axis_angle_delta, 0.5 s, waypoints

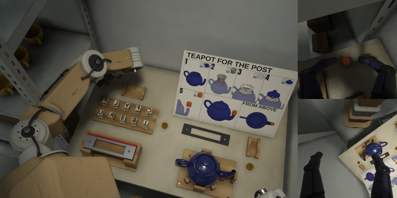R 369 -178 1126, 0 0 -100, 0 100 0, 126, tips 0 -74 146, 0 74 147. L 351 627 840, -25 55 -80, 91 42 0, 49, tips 0 33 130, 0 -32 131. Base. Camera 146 -128 1954, 24 42 -87, 83 -56 -4

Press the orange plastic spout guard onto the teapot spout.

right position: 0.0 0.0 0.0; rotation: 0.77 -0.63 -0.11 0.1
left position: 0.0 -0.3 0.0; rotation: 0.15 0.48 -0.86 0.1; thumb: 0.0 0.0 0.0; index: 0.0 0.0 0.0
base: 0.0 0.0 0.0
